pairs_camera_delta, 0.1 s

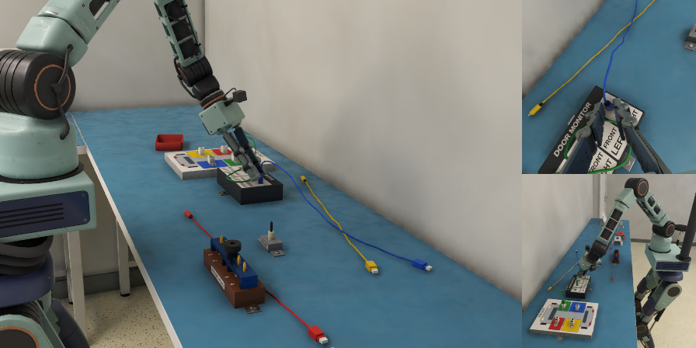R -14 -9 1381, 51 86 4, -40 28 -87, 18. Base. Camera 479, 2 -95 -30

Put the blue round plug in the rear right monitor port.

position x=+0 y=+0 z=+0 rotation rx=-0.1 ry=+0.0 rz=+0.0 grip=+9 | base forward=+0 left=+0 turn_left=+0.0
